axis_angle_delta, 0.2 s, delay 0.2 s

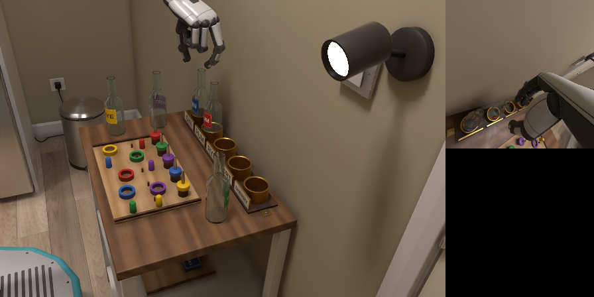R 749 48 273, 0 -2 -100, 65 -76 2, 51, tips 21 30 177, 33 103 178, 9 103 178, -14 57 94, -30 56 84. Base. Camera 364 -945 690, 36 75 -56, 91 -40 5

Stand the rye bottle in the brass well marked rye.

position: -8.5 4.4 -0.9; rotation: 0.04 0.03 1.00 14.3; gripper: 5.2; thumb: 0.0 0.0 0.0; index: 0.0 0.1 0.0; ring: 0.0 0.1 0.0; little: 0.0 0.0 0.0
base: 0.0 0.0 0.0
